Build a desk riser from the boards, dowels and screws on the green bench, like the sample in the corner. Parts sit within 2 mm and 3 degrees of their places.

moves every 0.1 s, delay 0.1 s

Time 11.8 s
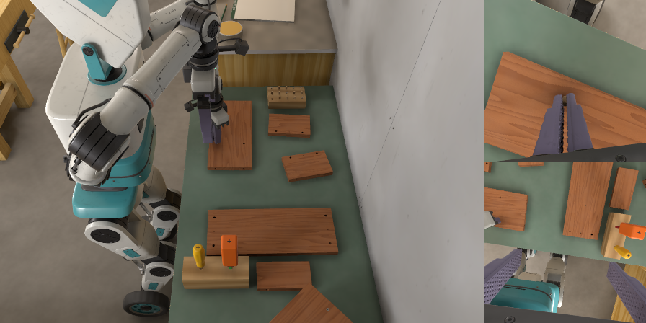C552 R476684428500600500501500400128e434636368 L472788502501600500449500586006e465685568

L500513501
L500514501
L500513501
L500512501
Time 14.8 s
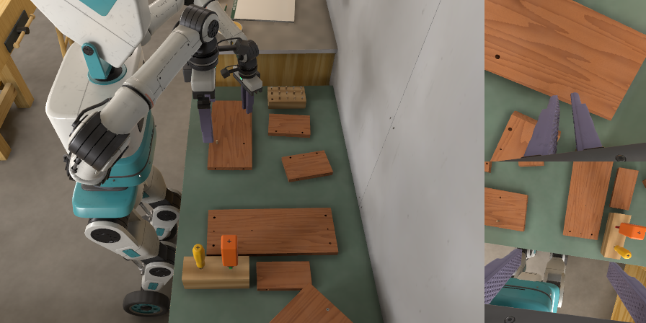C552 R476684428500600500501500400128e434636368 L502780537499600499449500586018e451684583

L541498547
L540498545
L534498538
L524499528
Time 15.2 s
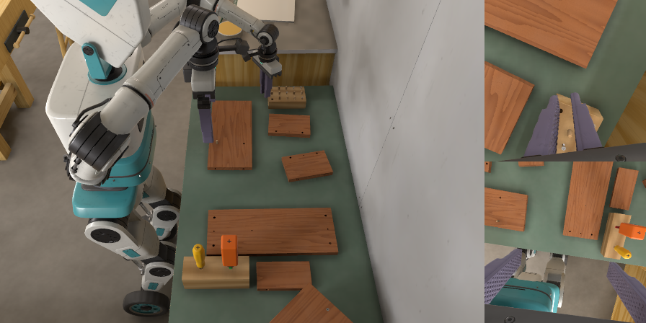C552 R476684428500600500501500400128e434636368 L520779557499600499449500586018e453688582

L515500516
L506500506
hold
hold
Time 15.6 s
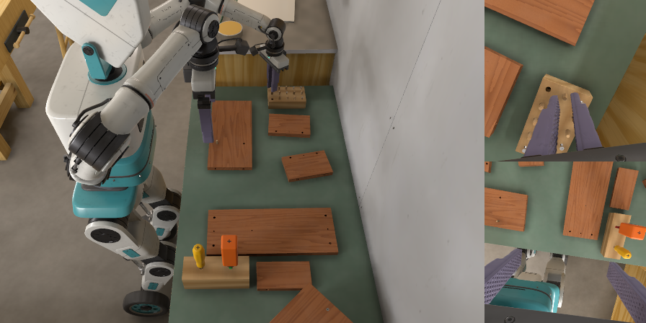C552 R476684428500600500501500400128e434636368 L525779563500600500449500586018e455689580

L501507500
L501513500501500499500e504502497
L501515500
L500512500
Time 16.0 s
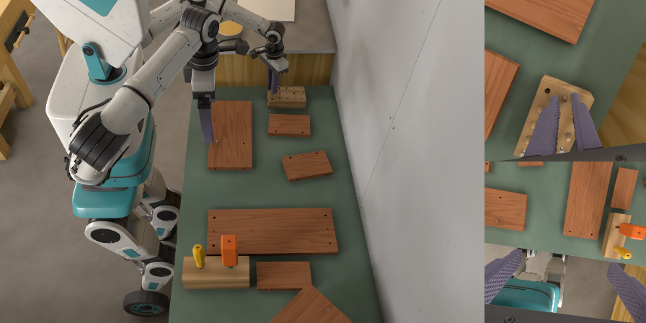C552 R476684428500600500501500400128e434636368 L525783563500600501449500586018e456690579

L500508500
hold
L500500500
hold
hold
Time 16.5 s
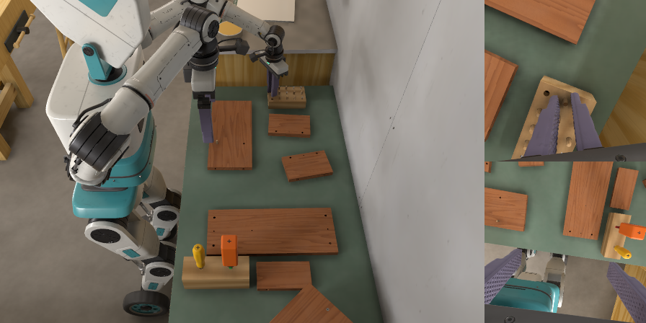C552 R476684428500600500501500400128e434636368 L525785563501600501449500586018e457691579

hold
L500500500500500500482
hold
hold
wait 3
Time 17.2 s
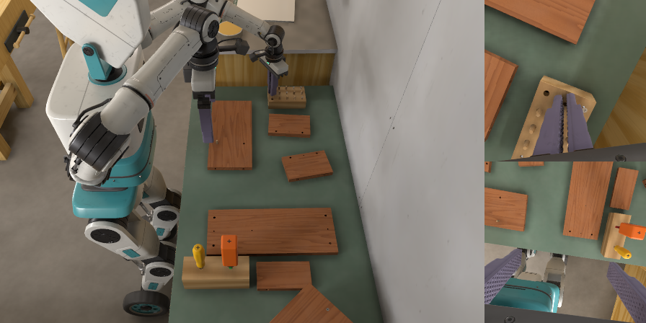C552 R476684428500600500501500400128e434636368 L525785563501600501449500586006e457691579

L500497500
L500493500
L500487500
L500481500
L498481495
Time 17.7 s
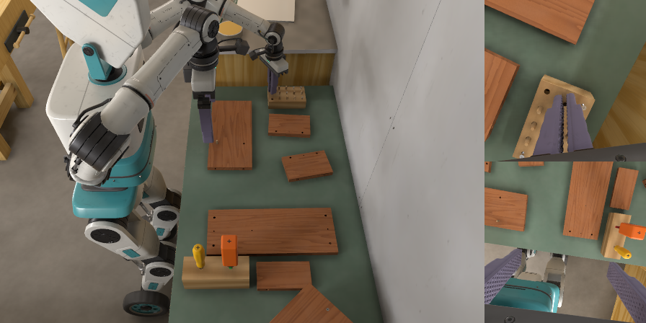C552 R476684428500600500501500400128e434636368 L525782563501600501449500586006e456690579

L494486487
L489493474
L482501459
L478506448e505493494
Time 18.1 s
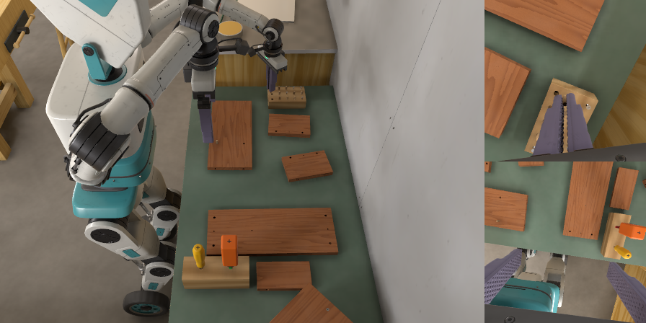C552 R476684428500600500501500400128e434636368 L523776557501600501449500586006e454687580

L476508442e509493490
L475509441e512496487
L474510441e515497483
L475509442e517497479
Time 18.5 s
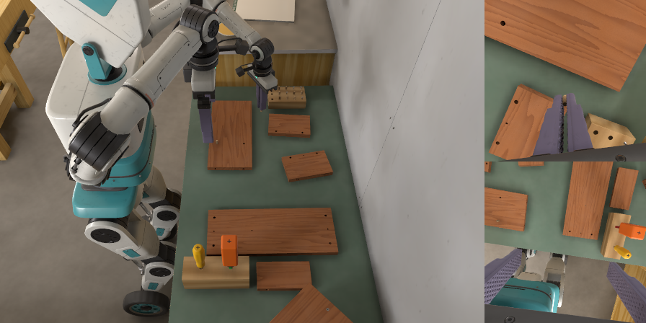C552 R476684428500600499501499400128e434636368 L512779533501600502449499586006e458684576

L476508444e519499475
L479507451e517500476
L485506465e512500482
L491504480e507501489
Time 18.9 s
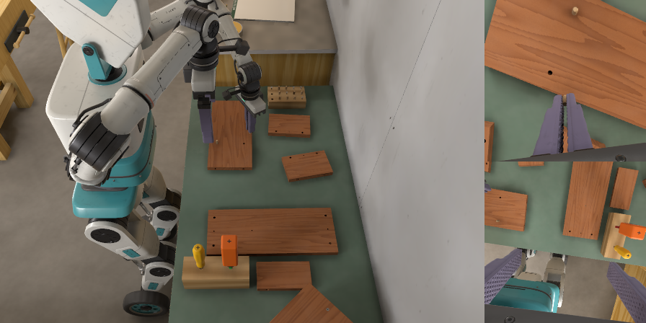C552 R476684428500600500501500400128e434636368 L502783508501600502449499586006e466683566

L496501492e502501497
hold
hold
hold
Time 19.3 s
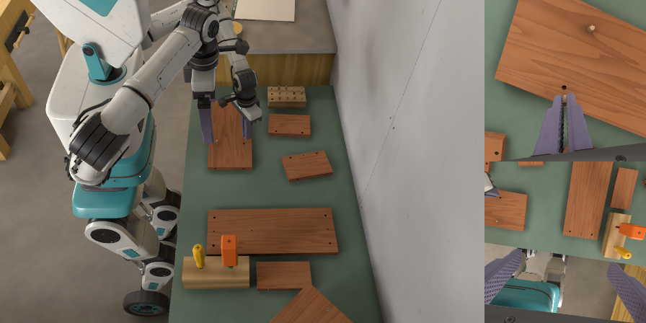C552 R476684428500600500501500400128e434636368 L499784503501600501449500586006e468683563

hold
L495503497499500501500
L491505495
L494505496499500501500
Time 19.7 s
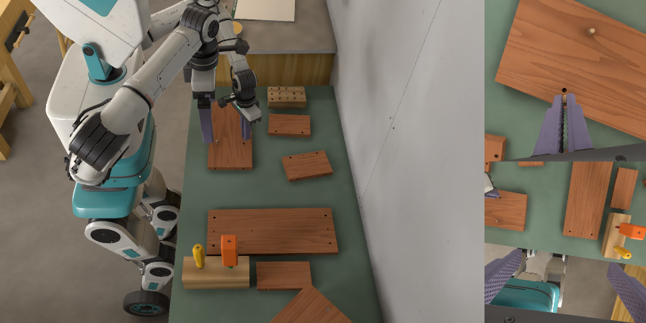C552 R476684428500600500501500400128e434636368 L498785502500600500449500586006e468684563

L498505499
L500507500
L500508500
L500505500
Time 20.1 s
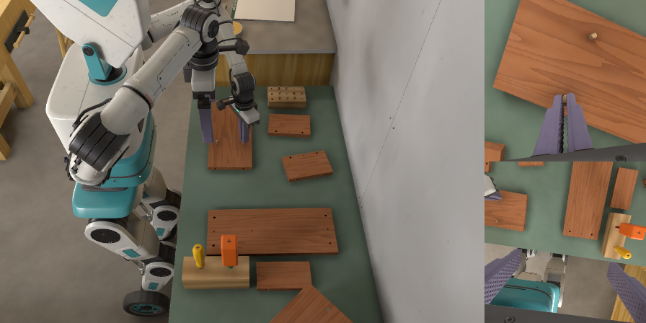C552 R476684428500600500501500400128e434636368 L497787502499600499449500586006e468685563

hold
hold
L500508500
L500513500
L500514500
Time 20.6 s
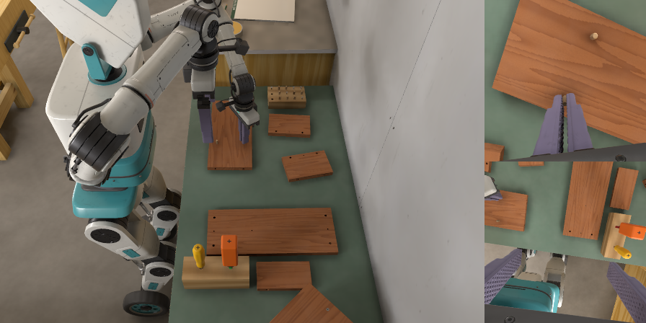C552 R476684428500600500501500400128e434636368 L497788502499600500449500586006e469686562

L500513500
L500512500
hold
L500507501
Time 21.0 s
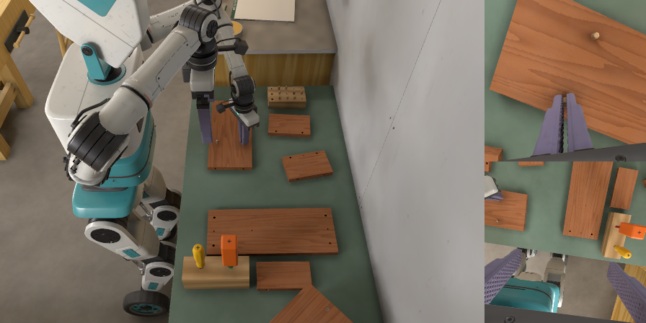C552 R475684428500600500501500400128e434636368 L497790502500600500449500586006e469687562

L500504501
L500503500
hold
hold
L500500500
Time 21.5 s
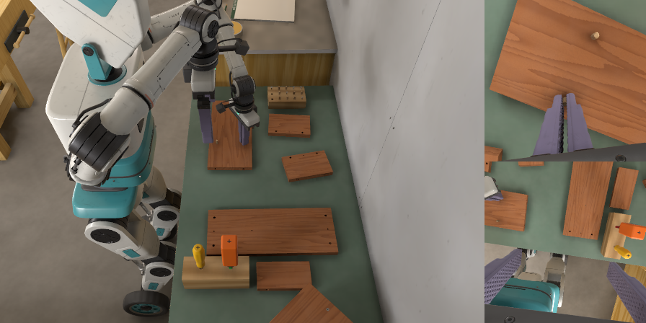C552 R476684428500600500501500400128e434636368 L497790502499600500449500586006e469687562

hold
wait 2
L500500500500500500512
hold
hold
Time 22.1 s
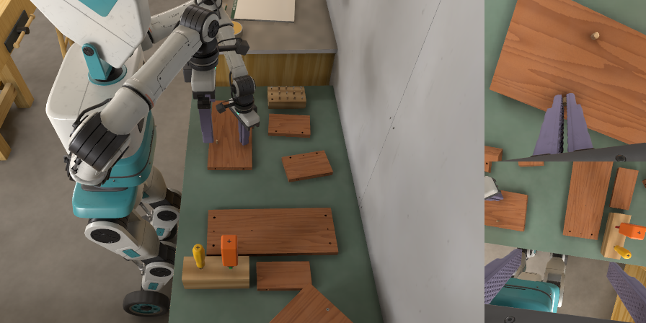C552 R476684428500600500501500400128e434636368 L497790502499600500449500586006e469687562

hold
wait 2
L500499500
L500496500
L500492501
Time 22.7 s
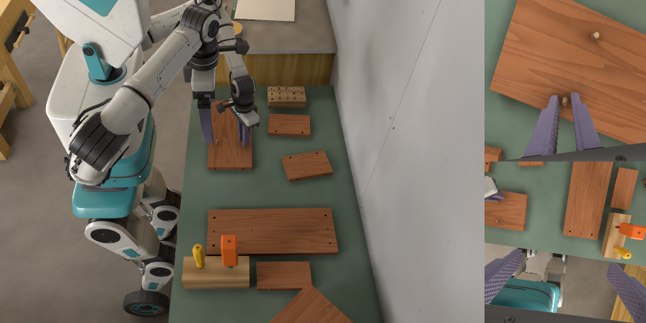C552 R476684428500600500501500400128e434636368 L497790502499600500449500586018e469687562

L500487501
L503484504
L509485513
L517489524
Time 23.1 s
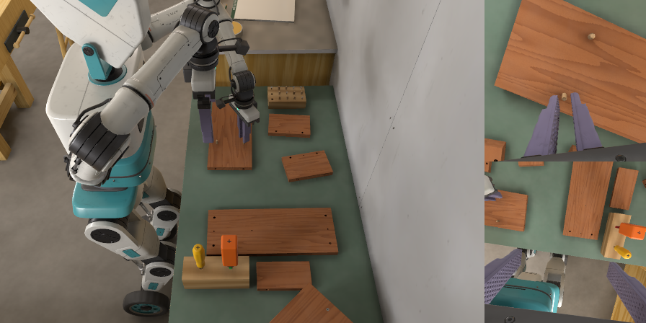C552 R476684428500600500501500400128e434636368 L497784503499600500449500586018e467684564

L526494538
L531497547
L533499550
L534498551e493505510
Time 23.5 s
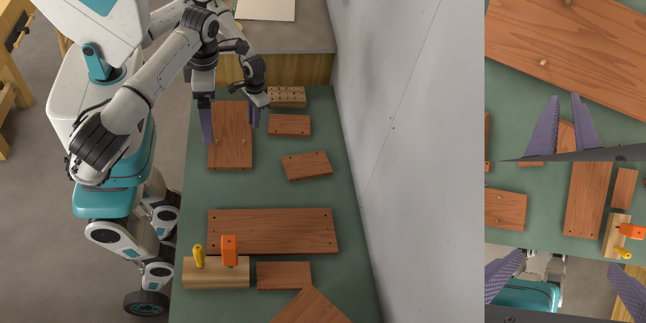C552 R476684428500600500501500400128e434636368 L508781518499600499449500586018e462685571

L534498552e495502506
L533498551
L533498549
L529499543
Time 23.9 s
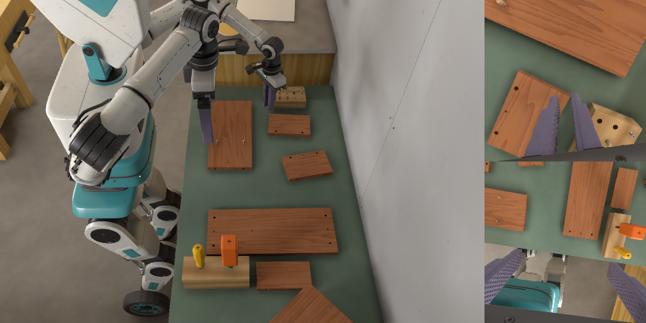C552 R476684428500600500501500400128e434636368 L524780543499600499449500586018e461689574

L522499532
L514499520
L506500509
L502500502501500499500
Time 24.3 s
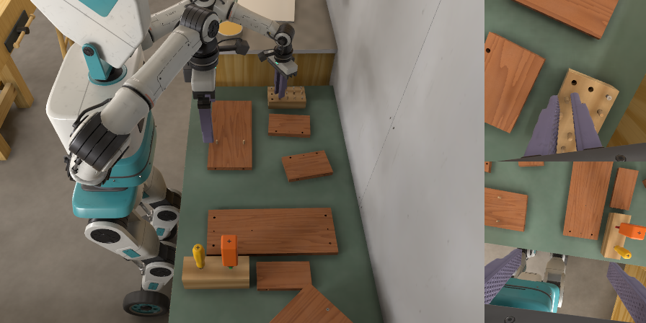C552 R476684428500600500501500400128e434636368 L532780555499600499449500586018e463691572

hold
hold
L500506500
L500512500501500499500
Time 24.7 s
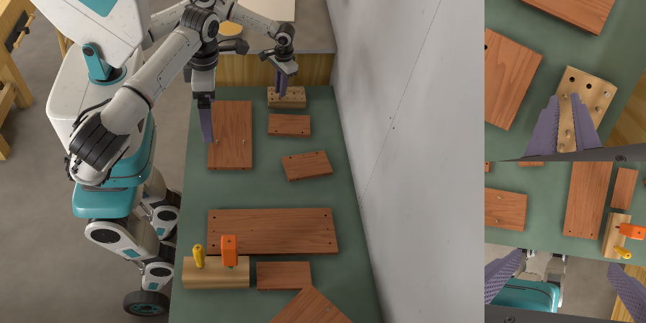C552 R476684428500600500501500400128e434636368 L533780556499600499449500586018e463691572

L500514500
L500512500
L500507500
L500502499
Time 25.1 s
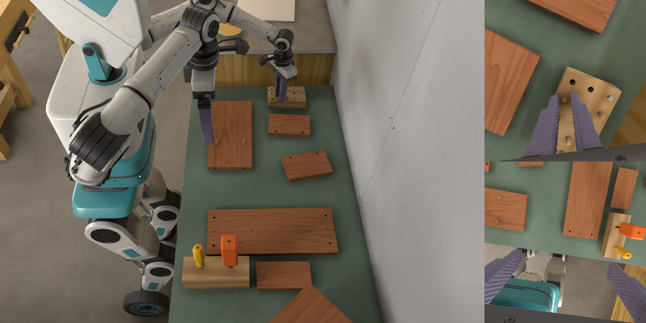C552 R476684428500600500501500400128e434636368 L533785556500600500449500586018e463694572

hold
hold
L500500500500500500482
hold
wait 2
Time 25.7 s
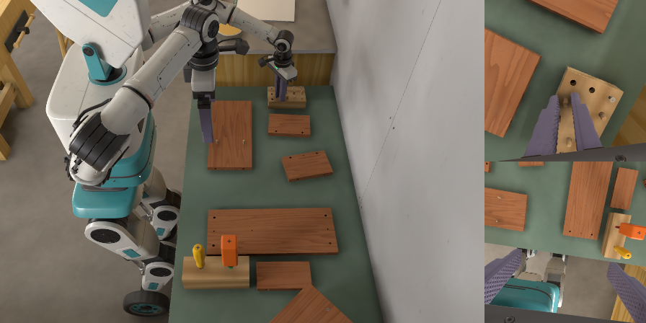C552 R476684428500600500501500400128e434636368 L533785555500600500449500586010e463694572

hold
hold
L500499500
L500495500
L500490500
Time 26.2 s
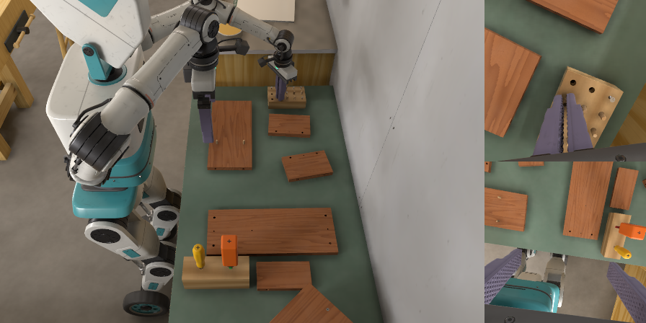C552 R476684428500600500501500400128e434636368 L533785555500600500449500586006e463694572

L500484500
L500480499
L499484491
L498491480
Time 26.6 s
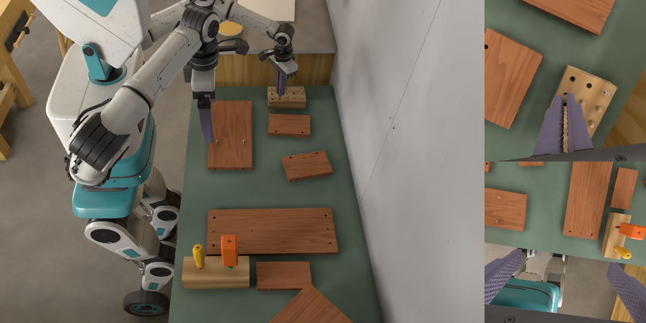C552 R476684428500600500501500400128e434636368 L533778555501600500449500586006e462691573

L497501463e508495489
L496509448e513497482
L496513441e515501478
L495514443e514502477
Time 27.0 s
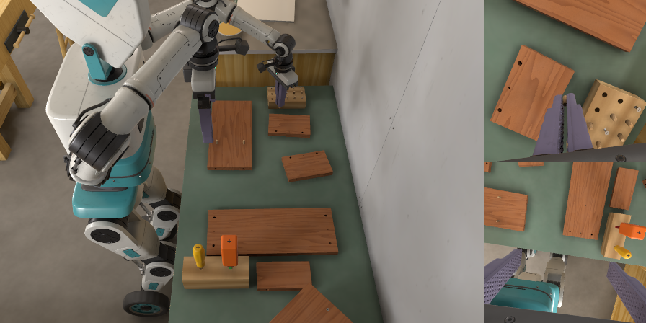C552 R476684428500600499501499400128e434636368 L531779537500600501449499586006e465689568

L496512456
L497508471
L499503485
L500501495
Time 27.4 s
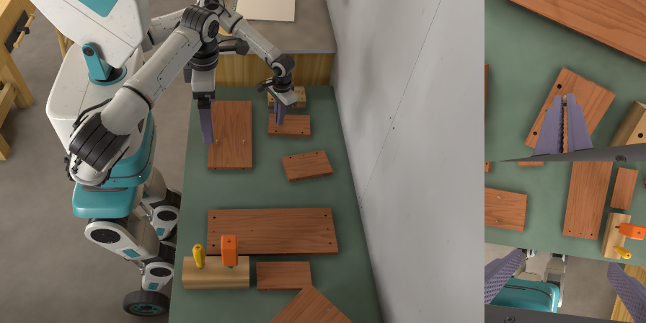C552 R476684428500600499501499400128e434636368 L530784519500600501449499586006e471690559

hold
hold
L495502496
L492505493
L494506495
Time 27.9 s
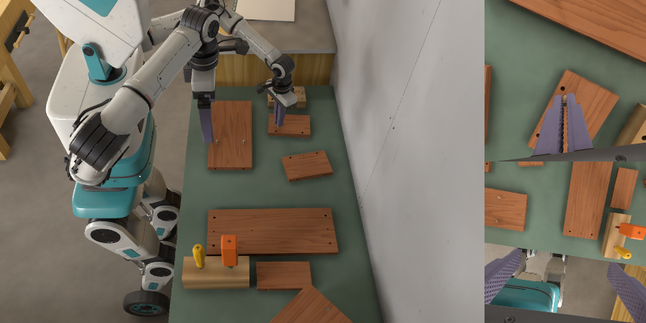C552 R476684428500600500501500400128e434636368 L529784518500600500449500586006e471690559

L498505498
L500506500499500500500
L500508500
hold
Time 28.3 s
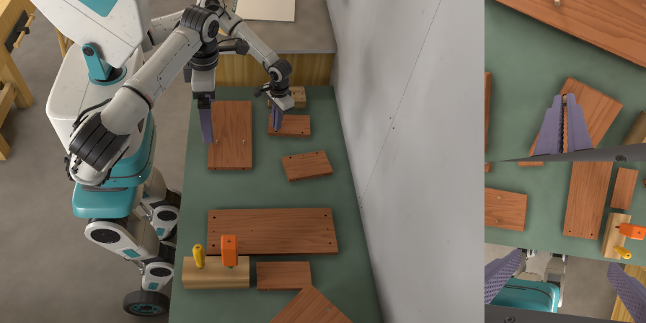C552 R476684428500600500501500400128e434636368 L527787517500600500449500586006e471691559

hold
hold
L500507501
L500513501
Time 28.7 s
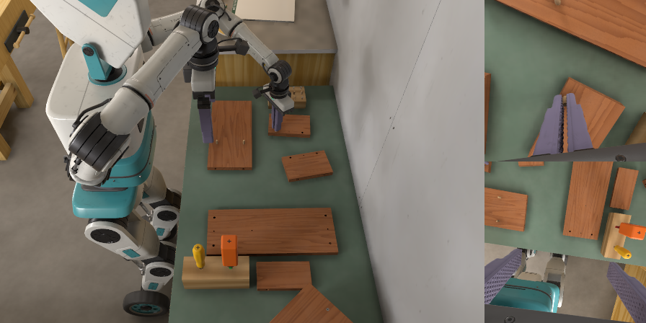C552 R476684428500600500501500400128e434636368 L527788517501600500449501586006e471692559

L500514501
L500513501
L500513501
L500511501
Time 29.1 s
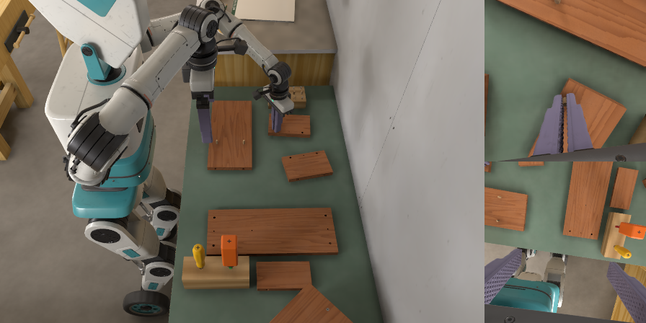C552 R475684428500600500501500400128e434636368 L527789517501600500449501586006e471693558

L500508501
L500504501
L500503501
hold
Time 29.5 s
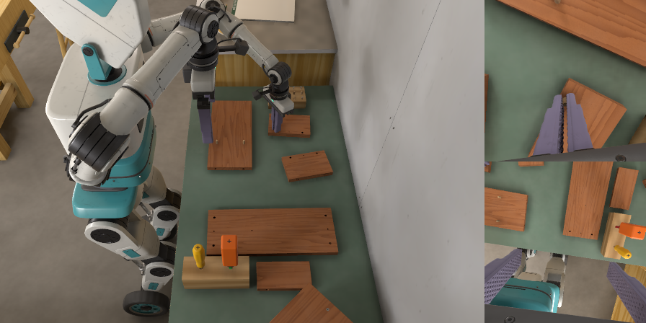C552 R476684428500600500501500400128e434636368 L527789517501600500449501586006e471693558

hold
L500500500
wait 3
L500500500500500500512
hold
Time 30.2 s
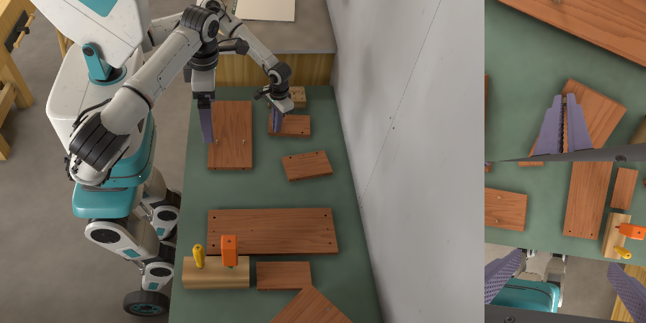C552 R476684428500600500501500400128e434636368 L527789517501600500449500586006e471693558

hold
hold
L500499500
L500496500
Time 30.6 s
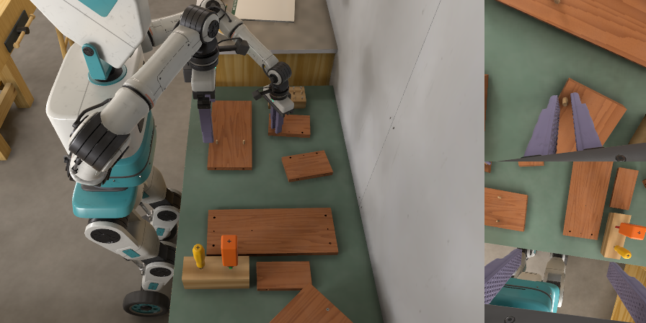C552 R476684428500600500501500400128e434636368 L527789517501600500449500586018e471693558

L500491500
L501485501500499501500
L502482506499495501500
L505485516497488500500
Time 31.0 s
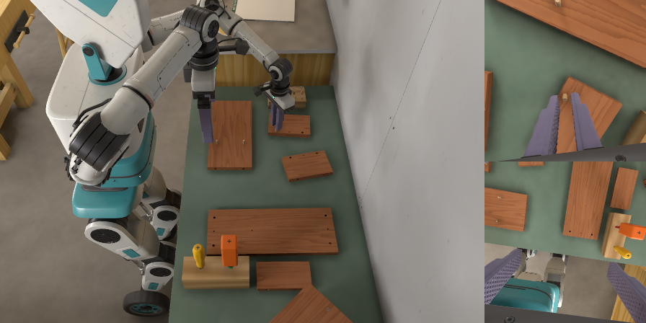C552 R476684428500600500501500400128e434636368 L528784517500600500448500585018e471691559

L508490526495480501500
L512494535493473502500
L514497540492468503500
L515497542492467504500
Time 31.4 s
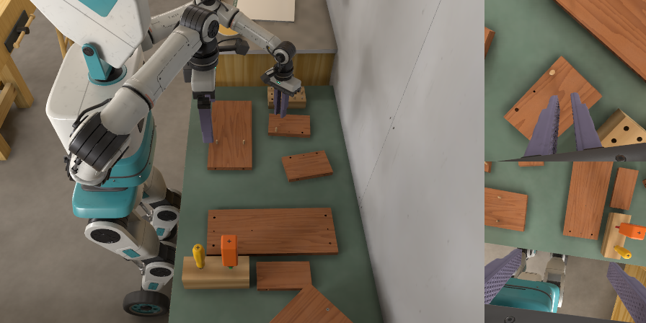C552 R476684428500600500501500400128e434636368 L532780530499600491422505562018e467691565

L514497542493467504500
L514497541493468505500
L512497537493472505500
L510498527495479504500
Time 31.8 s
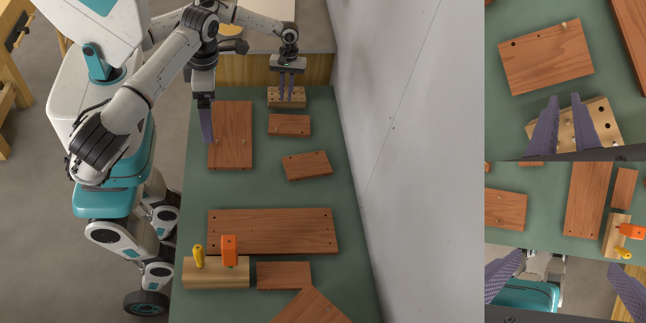C552 R476684428500600500501500400128e434636368 L538779548499598479401503517018e465695569

L506499517497486503500
L503499507499494501500
hold
hold
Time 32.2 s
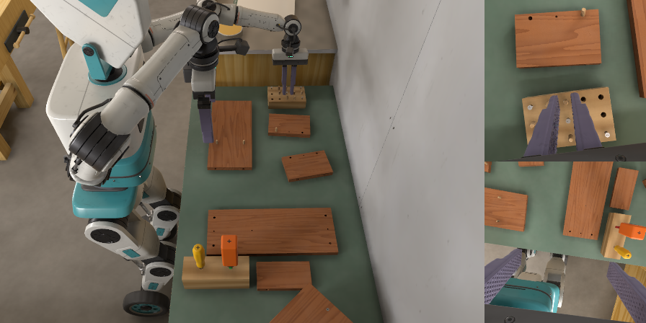C552 R476684428500600500501500400128e434636368 L540778554500597474400500499018e467698567

hold
L500507501501500500500
L500514501
L500516500
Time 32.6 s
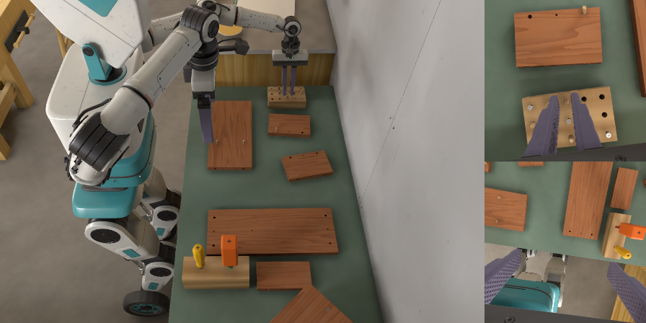C552 R476684428500600500501500400128e434636368 L540780555500597475400500499018e467699567

L500514500
L500508500
hold
hold
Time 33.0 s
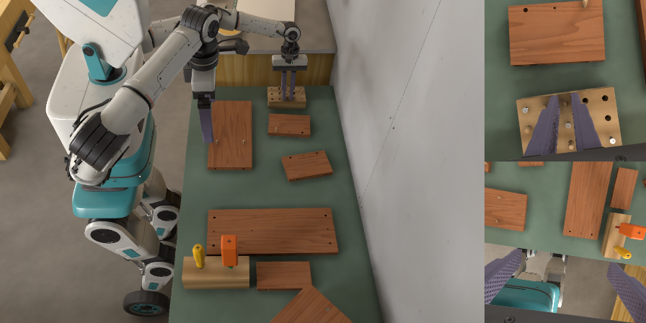C552 R476684428500600500501500400128e434636368 L540785554500597475400500500018e467702566

hold
L500500500500499500482
hold
hold
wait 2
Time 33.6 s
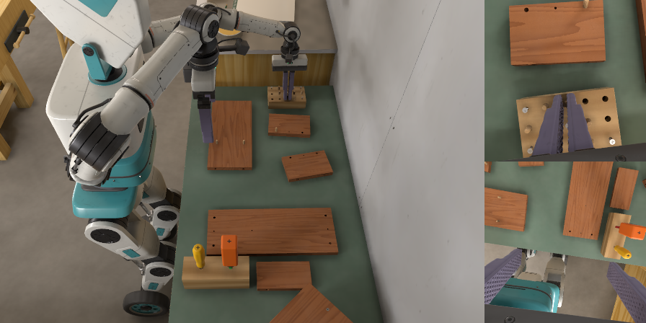C552 R476684428500600500501500400128e434636368 L540785554500597475400500499006e467702566

hold
L500497500
L500492500
L500487500
L500482500
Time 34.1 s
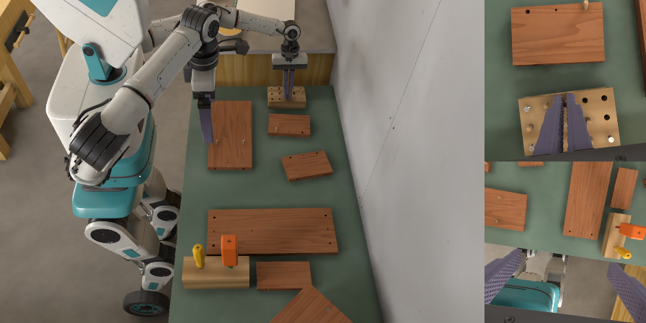C552 R476684428500600500501500400128e434636368 L540782554500597476400500499006e467701566

L502482495500498500500
L503487486500495500500e501487499
L507496472500489500500
L512506456500482500500
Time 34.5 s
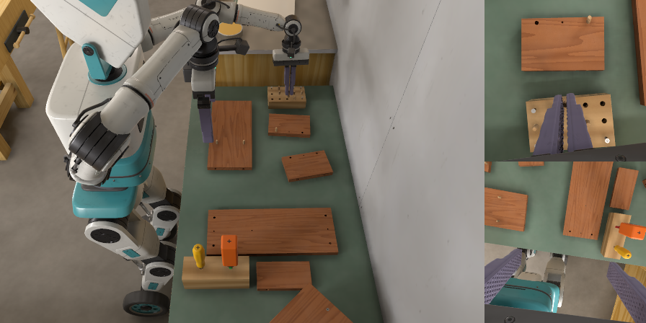C552 R476684428500600499501499400128e434636368 L542776550502597476400500493006e467696567

L515513446500477500500
L516514443500475500500
L513512450500478499500
L509509464499484499500
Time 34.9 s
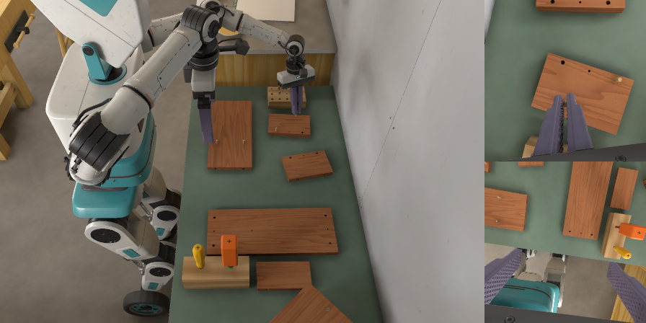C552 R476684428500600499501499400128e434636368 L548782524510597479410500456006e472695558

L506506480499491499500
L502503492
hold
hold
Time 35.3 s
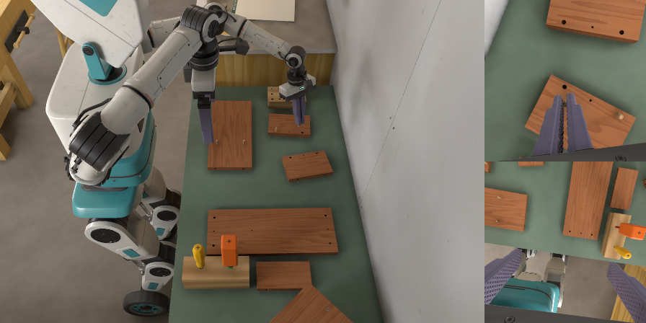C552 R476684428500600499501499400128e434636368 L550784519513597479414501449006e473695556

hold
hold
L505500493
L508501486499499501500
L507503486
